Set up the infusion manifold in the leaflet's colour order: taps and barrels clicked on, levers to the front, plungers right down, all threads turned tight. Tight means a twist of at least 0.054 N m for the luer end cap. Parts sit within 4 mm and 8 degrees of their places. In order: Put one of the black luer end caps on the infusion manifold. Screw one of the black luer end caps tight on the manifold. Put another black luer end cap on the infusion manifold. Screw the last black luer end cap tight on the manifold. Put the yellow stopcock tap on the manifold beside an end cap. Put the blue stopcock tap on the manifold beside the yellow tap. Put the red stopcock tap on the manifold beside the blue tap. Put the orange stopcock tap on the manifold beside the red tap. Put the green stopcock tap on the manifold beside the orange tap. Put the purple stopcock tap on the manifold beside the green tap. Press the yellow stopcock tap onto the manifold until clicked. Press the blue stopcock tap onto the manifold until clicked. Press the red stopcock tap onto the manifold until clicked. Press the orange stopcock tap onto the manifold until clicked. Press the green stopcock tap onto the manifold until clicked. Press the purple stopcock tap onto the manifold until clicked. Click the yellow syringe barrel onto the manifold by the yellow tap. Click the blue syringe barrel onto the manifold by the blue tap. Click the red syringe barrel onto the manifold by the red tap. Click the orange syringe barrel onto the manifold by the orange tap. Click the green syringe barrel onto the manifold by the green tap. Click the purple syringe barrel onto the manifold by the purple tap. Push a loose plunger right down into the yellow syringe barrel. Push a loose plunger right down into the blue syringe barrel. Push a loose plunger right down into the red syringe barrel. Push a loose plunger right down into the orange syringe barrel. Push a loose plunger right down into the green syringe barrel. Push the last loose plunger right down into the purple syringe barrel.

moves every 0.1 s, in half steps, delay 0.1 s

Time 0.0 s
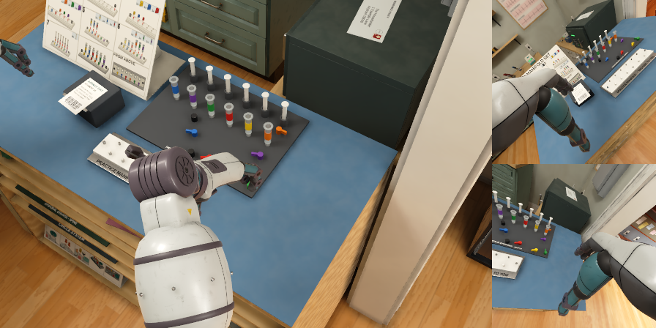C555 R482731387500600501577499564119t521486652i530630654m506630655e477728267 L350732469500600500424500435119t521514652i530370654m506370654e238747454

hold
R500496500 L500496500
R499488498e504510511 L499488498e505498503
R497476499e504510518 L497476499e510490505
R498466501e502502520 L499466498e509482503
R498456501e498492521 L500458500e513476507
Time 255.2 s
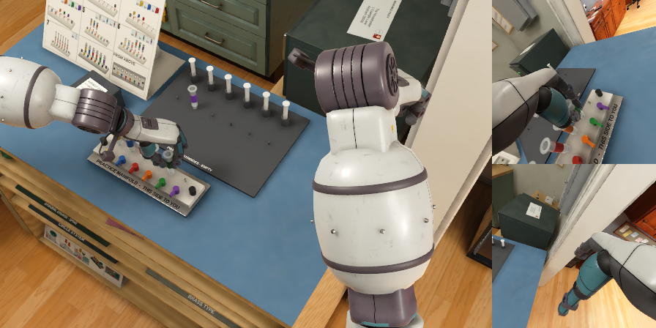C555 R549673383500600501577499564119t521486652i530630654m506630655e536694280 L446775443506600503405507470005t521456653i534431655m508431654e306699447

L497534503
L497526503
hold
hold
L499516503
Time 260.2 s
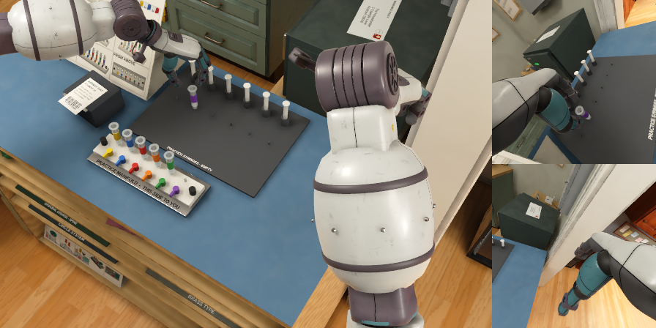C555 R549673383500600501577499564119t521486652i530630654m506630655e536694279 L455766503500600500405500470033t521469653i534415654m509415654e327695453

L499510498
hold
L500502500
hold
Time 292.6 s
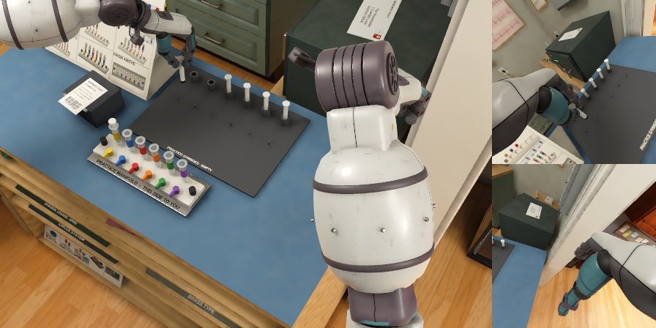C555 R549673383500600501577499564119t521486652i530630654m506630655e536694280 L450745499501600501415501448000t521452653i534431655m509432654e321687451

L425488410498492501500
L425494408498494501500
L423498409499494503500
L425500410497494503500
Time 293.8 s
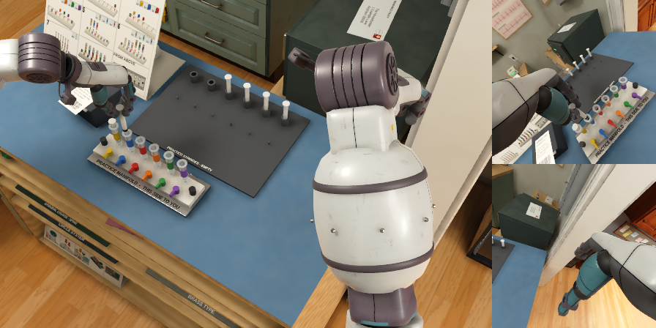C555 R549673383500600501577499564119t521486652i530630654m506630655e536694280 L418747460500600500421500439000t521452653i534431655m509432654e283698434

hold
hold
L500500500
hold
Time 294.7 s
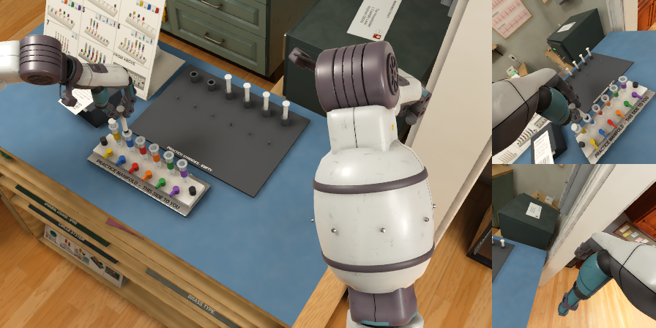C555 R549673383500600501577499564119t521486652i530630654m506630655e536694280 L418748461501600501421501439000t521452653i534431655m509432654e283699434

L499514498504500499500
L498516501502500499500
L500516500
L500510500
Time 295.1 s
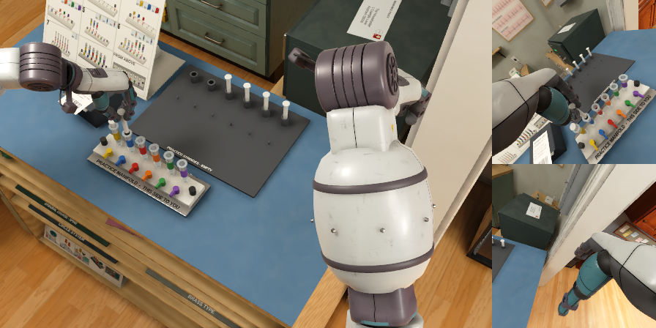C555 R549673383500600501577499564119t521486652i530630654m506630655e536694280 L418751461502600503421503439000t521452653i534431655m509432654e282699434

hold
Lt502492498i498506498
hold
hold
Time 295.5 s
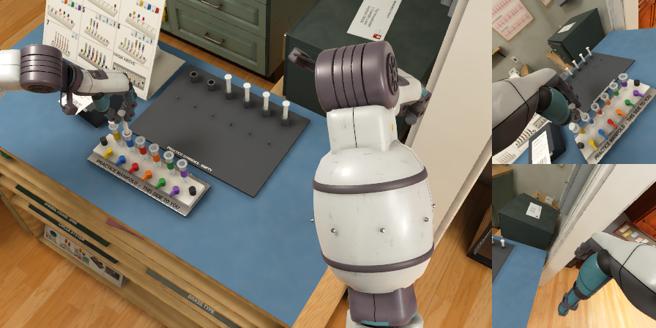C555 R549673383500600501577499564119t521486652i530630654m506630655e536694280 L418752460502600503421503439000t522452653i534431655m509432654e281699433

L500510500
L500522500
L498538501
L498544501
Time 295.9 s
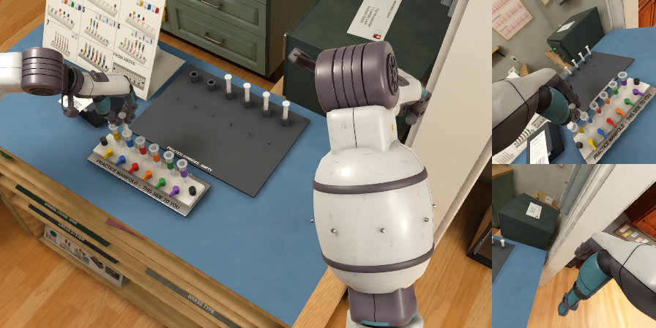C555 R549673383500600501577499564119t521486652i530630654m506630655e536694280 L418755460502600503421503439000t522452653i534431655m509432654e281700433

L497542499
L497534499
L499526498
L500518500
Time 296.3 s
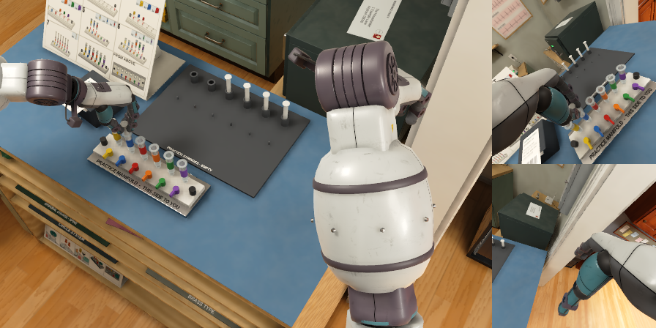C555 R549673383500600501577499564119t521486652i530630654m506630655e536694280 L418763460502600503421503439000t522452653i534431655m509432654e281700433

hold
L500502500
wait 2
Lt501496499i499503499m500502500
Lt500499500i500501500m500501500
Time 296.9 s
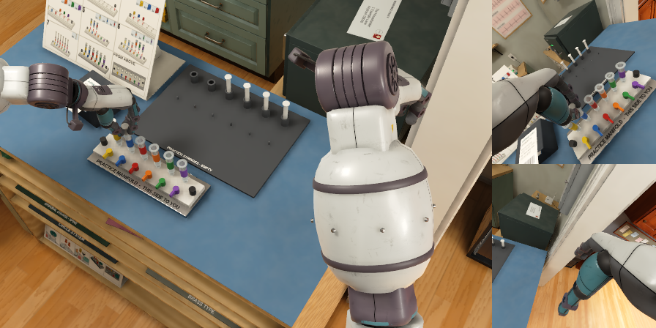C555 R549673383500600501577499564119t521486652i530630654m506630655e536694280 L418764460502600503421503439000t522452653i534431655m509432654e281701433

Lt500501500i500499500m500499500
hold
Lt500501500i500499500m500498500
Lt500501500i500499500m500498500
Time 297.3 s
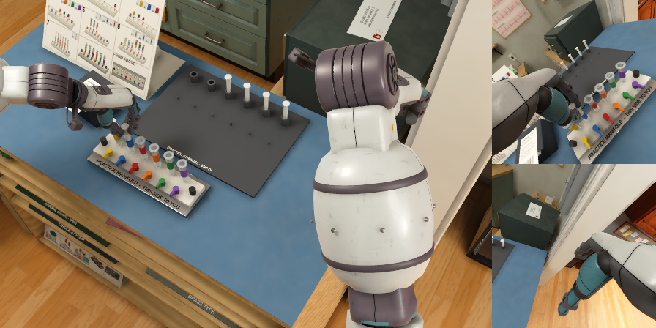C555 R549673383500600501577499564119t521486652i530630654m506630655e536694280 L418764460502600503421503439003t522454653i534429655m509431654e281701433

Lt500505500i500495500m500494500
Lt500508500i500491499m500489500
Lt500511500i500489500m500488500
Lt500509500m500491500
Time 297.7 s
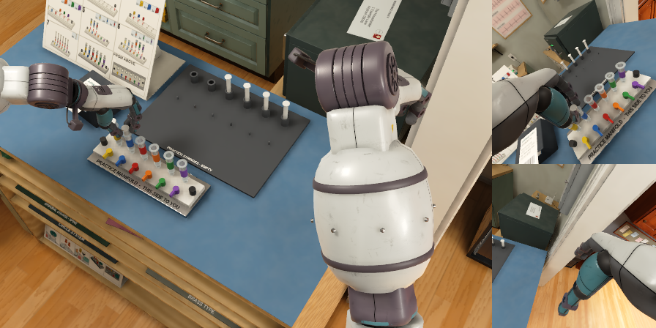C555 R549673383500600501577499564119t521486652i530630654m506630655e536694280 L418764460502600503421503439016t521459653i534423654m509423654e281701433

Lt500506500
hold
hold
hold
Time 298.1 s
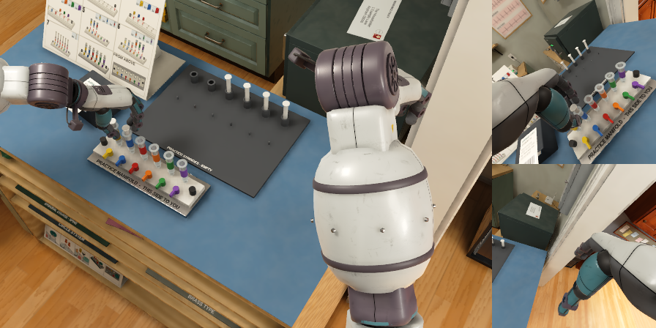C555 R549673383500600501577499564119t521486652i530630654m506630655e536694280 L418764460502600503421503439029t521466653i534417655m509417654e281701433

hold
hold
L500494500
L500484500
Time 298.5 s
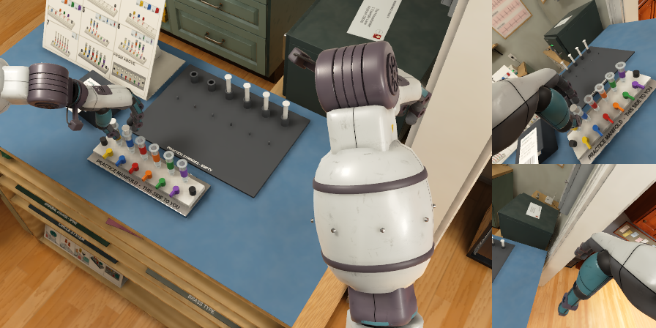C555 R549673383500600501577499564119t521486652i530630654m506630655e536694280 L418764460502600503421503439030t521467653i534417655m509417654e281701433

L506468505
L515454514500502500500
L534450529
L559456548500504500500
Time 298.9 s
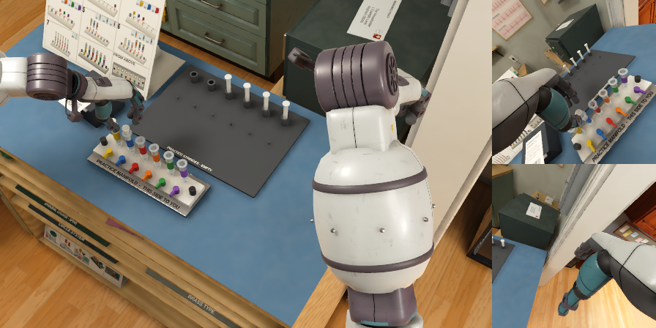C555 R549673383500600501577499564119t521486652i530630654m506630655e536694280 L420757462502600503421504439030t521467653i534417655m509417654e282700434

L579468563499506503500
L586478571499508503500
L588486573500508500500e592476544
L588492573500506500500e590476539
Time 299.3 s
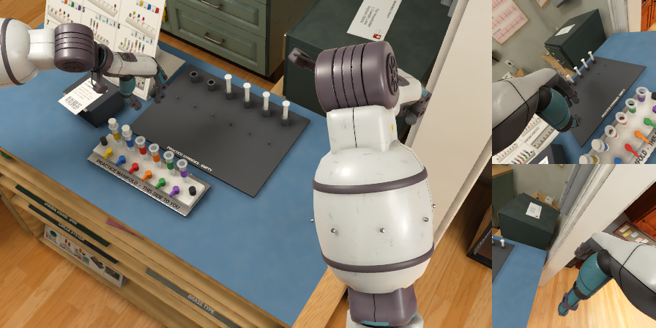C555 R549673383500600501577499564119t521486652i530630654m506630655e536694280 L435751475501600502418502443030t521467653i534417655m509417654e297697442

L588494573500506500500e593478535
L588502573500506500500e594486531
L587510575500508500500e597492528
L589512575500508500500e598496524
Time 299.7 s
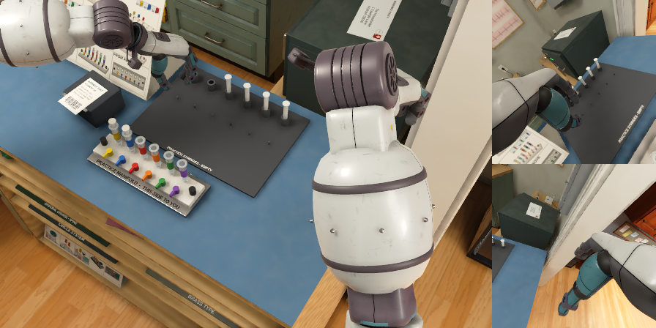C555 R549673383500600501577499564119t521486652i530630654m506630655e536694280 L453750489500600500415500447030t521467653i534417655m509417654e316692450

L586520573502506499500e601502520
L586524573502506499500e604506515
L580532567501506497500e598512511
L569542558501506497500e593518508
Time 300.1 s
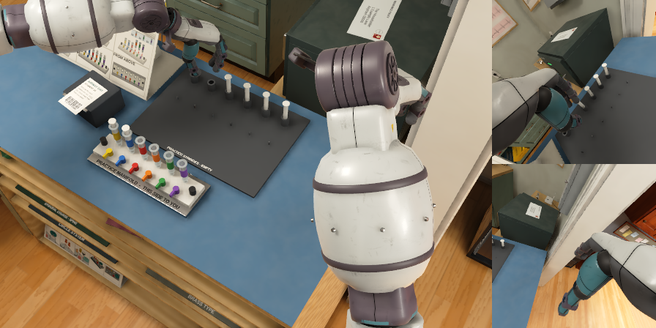C555 R549673383500600501577499564119t521486652i530630654m506630655e536694280 L470754504500600500413500451030t521467653i534417655m509417654e337692454

L549550543502504499500
L527546527
L510538512
L499524504
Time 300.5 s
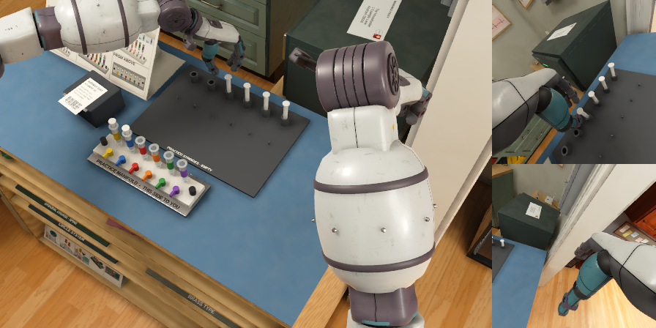C555 R550673383500600501577499564119t521486652i530630654m506630655e536694280 L480763512500600499411500454030t521467653i534417655m509417654e352696455

L498514501
L500508500
L502506499
L502504499
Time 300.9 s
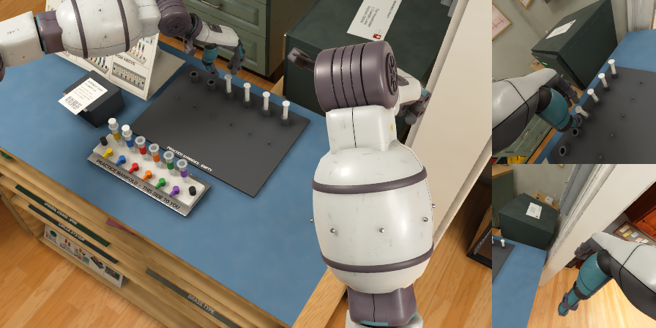C555 R549673383500600501577499564119t521486652i530630654m506630655e536694280 L480766512500600500412500453030t521467653i534417655m509417654e353698455

hold
L498500501
hold
hold
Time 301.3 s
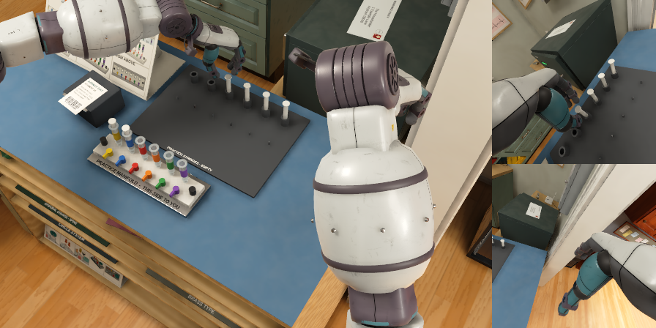C555 R549673383500600501577499564119t521486652i530630654m506630655e536694280 L480766512500600500412500453030t521467653i534417655m509417654e353698455

hold
L504508501
L506518500
L509530501
L509534501
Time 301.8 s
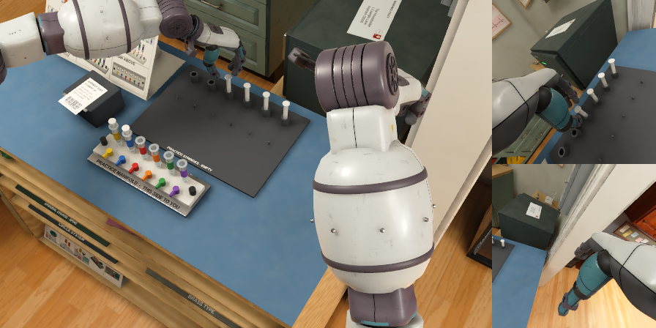C555 R549673383500600501577499564119t521486652i530630654m506630655e536694280 L480768512500600500412500453030t521467653i534417655m509417654e353699455

L506532500
L503522501500500500500
L498512501
hold
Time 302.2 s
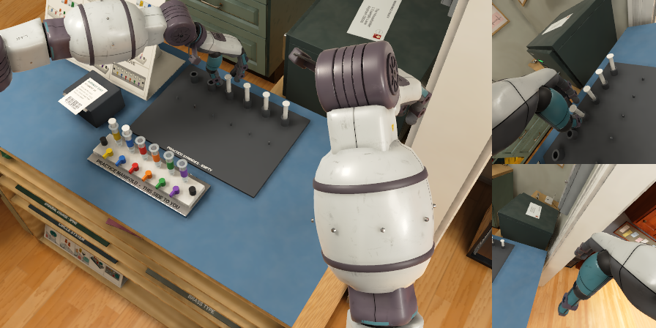C555 R549673383500600501577499564119t521486652i530630654m506630655e536694280 L481774512500600500412500453030t521467653i534417655m509417654e355701455

hold
Lt500496500i500503500m500501500
Lt500493500i500506500m500505500
Li500506500
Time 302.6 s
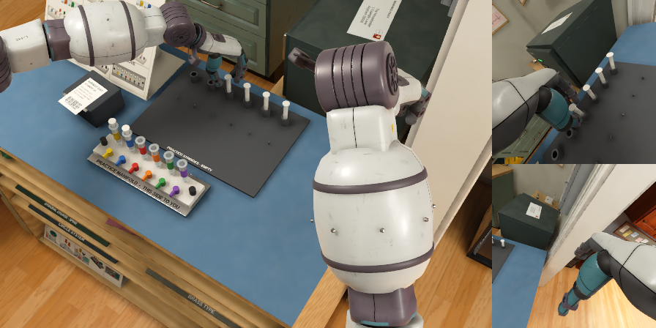C555 R549673383500600501577499564119t521486652i530630654m506630655e536694280 L481774512500600500412500453027t521465653i534418655m509417654e355702455

Lt500494500i500506500m500505501
Lt500495500i500506500m500505500
Lt500495500i500506500m500505500
Lt500495500i500507500m500506500
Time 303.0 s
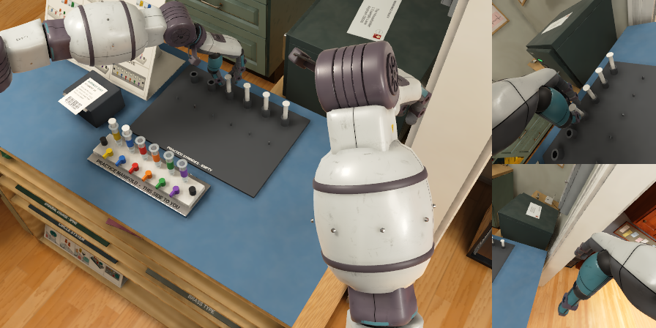C555 R549673383500600501577499564119t521486652i530630654m506630655e536694280 L481774512500600500412500453013t522458654i534426655m509424655e355702455

Lt500495500i500507500m500505500
Lt500495500i500507500m500505500
Lt500499499i499504499m500501499
Lt500496498m500502499
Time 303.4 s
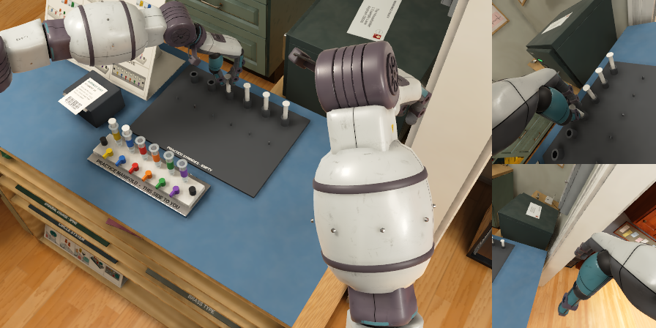C555 R549673383500600501577499564119t521486652i530630654m506630655e536694280 L481774512500600500412500453003t521454654i535432656m509429655e355702455

Lt501492497i499503498m499503498
Lt501490497
Lt501492498
Li499503499m500504499
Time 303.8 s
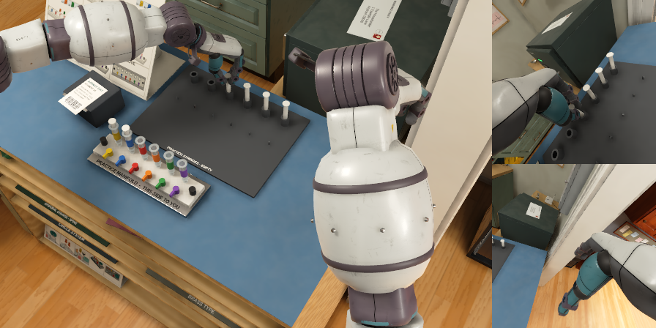C555 R549673383500600501577499564119t521486652i530630654m506630655e536694280 L481774512500600500412500453000t522452653i534434655m509429654e355702455

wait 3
L502498499t500492498i499504499m500505498
L502488499e500490500
L500472500e498484501
L497446499i499504498e494474500
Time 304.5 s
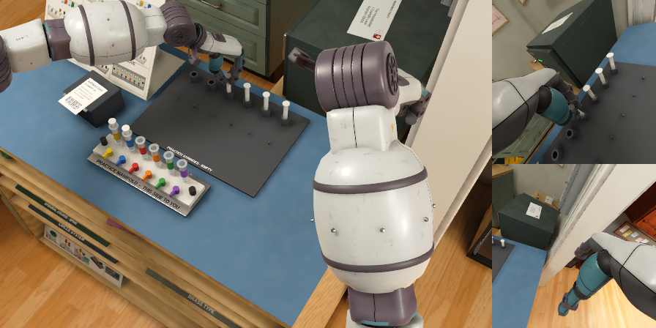C555 R549673383500600501577499564119t521486652i530630654m506630655e536694280 L481773512500600500412500453000t522452653i534434655m509429655e355701455

L494424494e487466500
L481412479500498500500
L462416460498496501500
L446426442498494501500
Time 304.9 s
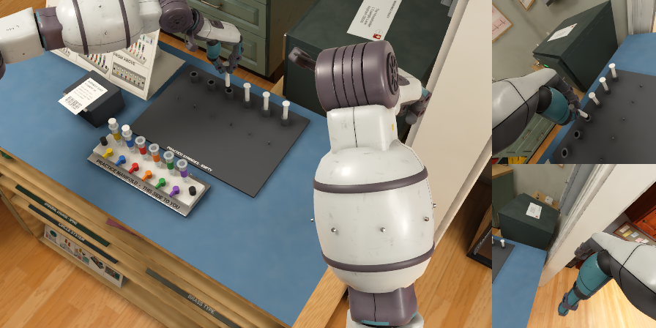C555 R549673383500600501577499564119t521486652i530630654m506630655e536694280 L480760511500600500412500453000t522451653i534434654m509429655e352695455

L434438431498494501500e412472492
L425456421500494500500e404478489
L421466418500494500500
L420476414498494501500
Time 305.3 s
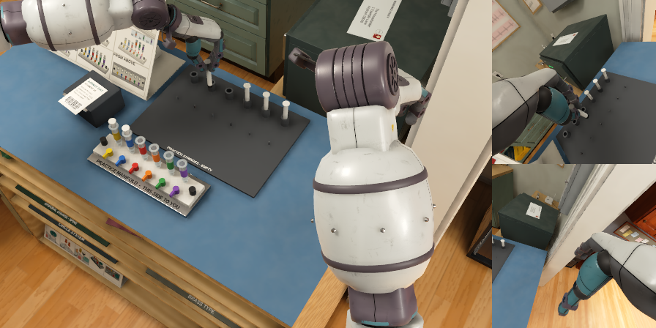C555 R549673383500600501577499564119t521486652i530630654m506630655e536694280 L467747497501600500414501449000t522451653i534434654m509429655e334690454

L420482414497492503500
L418488415497492503500e413506477
L418494415498492501500e414506473
L418498415498494501500e415510470
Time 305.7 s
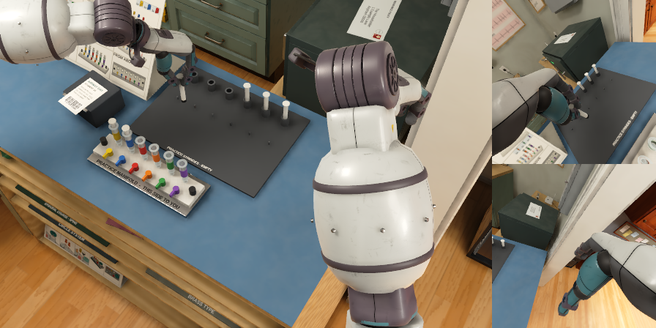C555 R549673383500600501577499564119t521486652i530630654m506630655e536694280 L452743480500600500417501445000t522451653i534434654m509429655e316690450

L420498414498494501500
L423506417499494503500
L431510428499494503500
L449514445496496501500
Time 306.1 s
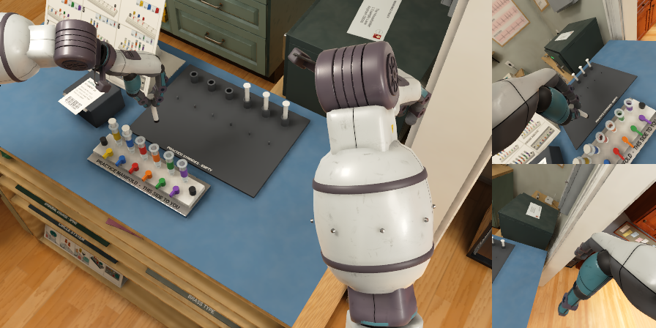C555 R549673383500600501577499564119t521486652i530630654m506630655e536694279 L435743463501600501419501441000t522451653i534434654m509429655e299693443

L465516463496496501500
L482516483
L494516494
L500514500
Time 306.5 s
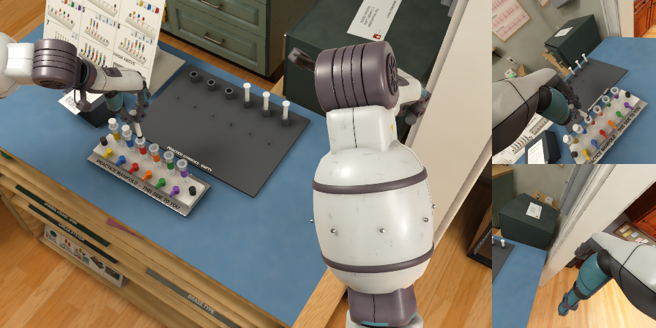C555 R549673383500600501577499564119t521486652i530630654m506630655e536694279 L427746454501600500421500439000t522451653i534434654m509429655e291696439

L502510499
hold
hold
hold
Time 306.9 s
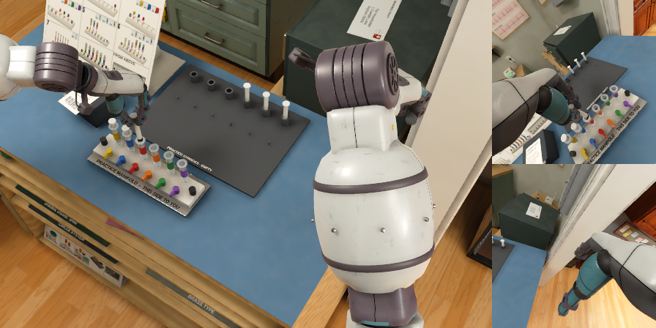C555 R549673383500600501577499564119t521486652i530630654m506630655e536694279 L428748454500600499421500439000t522451653i534434654m509429655e291696439

L500502500503500501500
hold
L502502499505500503500t499492497i499502499m500506497
L501502497507500502500
L501504497508500504500
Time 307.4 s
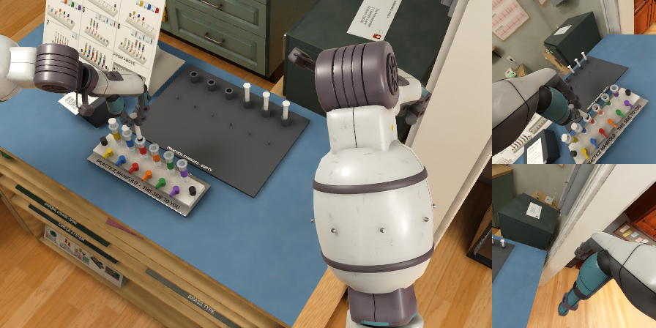C555 R549673383500600501577499564119t521486652i530630654m506630655e536694280 L428748455499600501421500439000t522451653i534434654m509429655e291696440

L499504498508500504500
L501504497508500504500
L501504497507500502500
L502508499505500503500
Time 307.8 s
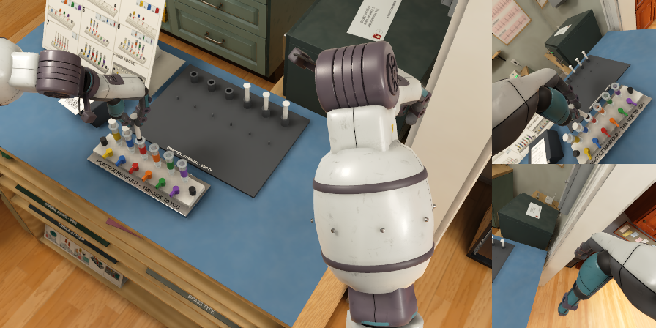C555 R549673383500600501577499564119t521486652i530630654m506630655e536694280 L428749454497600507421502439000t521451653i534434654m509429654e293696440

L500510500
L500514500
L500514500
hold
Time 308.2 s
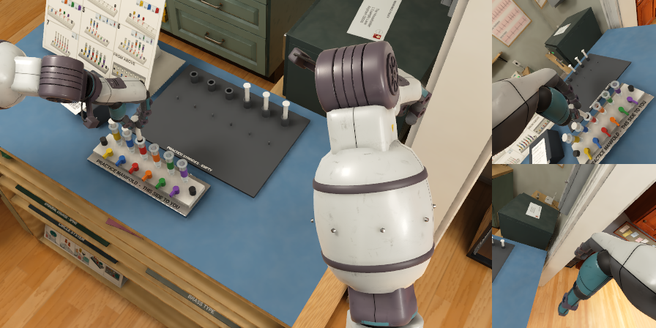C555 R549673383500600501577499564119t521486652i530630654m506630655e536694279 L428751454496600509421502439000t521451653i534434654m509429654e294696441

hold
hold
L499510498
L499522498
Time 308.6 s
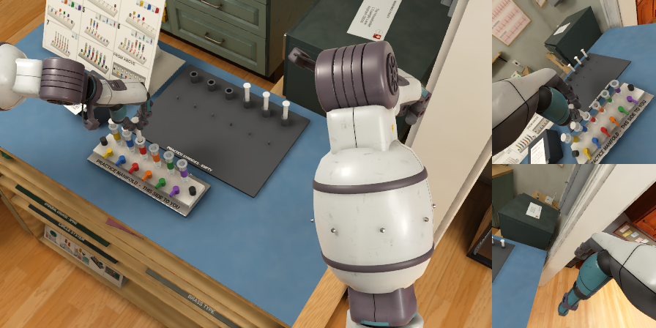C555 R549673383500600501577499564119t521486652i530630654m506630655e536694279 L428752454496600509421502439000t521451653i534434654m509429654e294696441

L498538501
L498546501
L498544501
L499534498
